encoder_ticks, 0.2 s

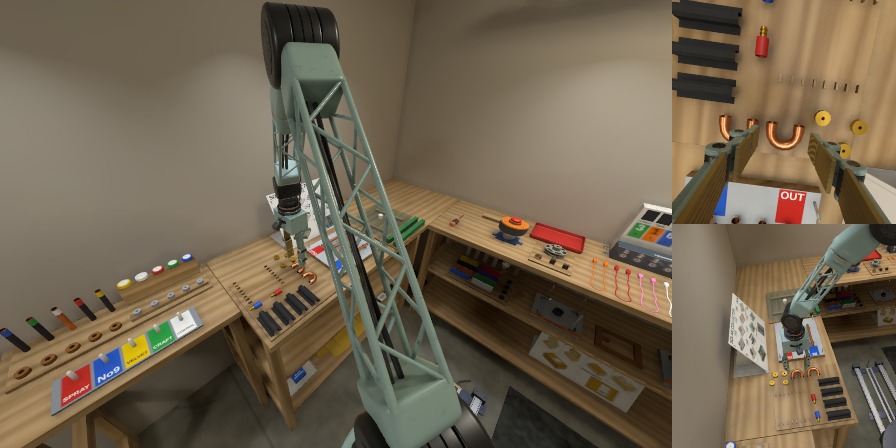R joints 22 41 107 -1 32 -110, 725 -286 90, 1 -2 -100, 100 -2 1, 76. Torso joints 158. Base. Camera 43 147 759, 60 -60 -53, -71 -71 0
2299,2509,3265,2034,2410,795,76,158,0,0,2048

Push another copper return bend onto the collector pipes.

2303,2517,3263,2050,2408,778,75,158,0,0,2048
